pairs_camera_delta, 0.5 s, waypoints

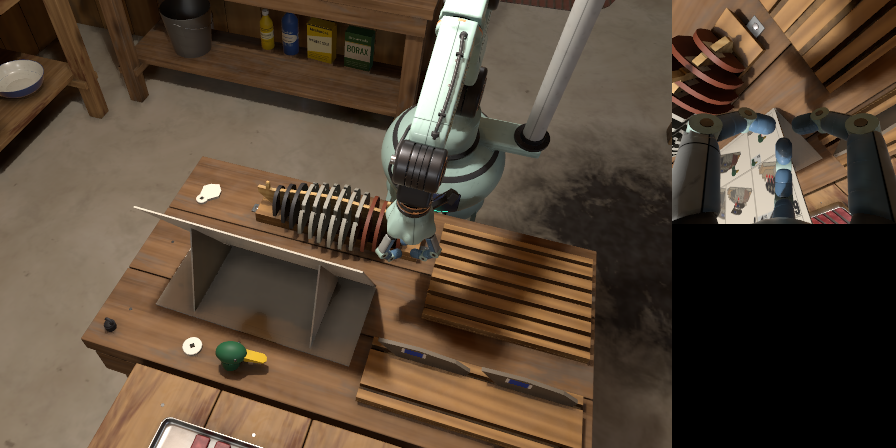R 135 53 1104, 1 58 82, 1 82 -58, 20, tips 0 -18 132, 15 9 132, -16 9 132. Base. Camera 1882, 2 -63 -77

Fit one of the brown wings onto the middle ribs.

position x=+37 y=+118 z=-66 rotation rx=-4.7 ry=+9.2 rz=+15.1 grip=-1 thumb thumb_x=+0 thumb_y=+0 thumb_z=+0 index index_x=+0 index_y=+0 index_z=+0 middle middle_x=+0 middle_y=+0 middle_z=+0 | base forward=+0 left=+0 turn_left=+0.0
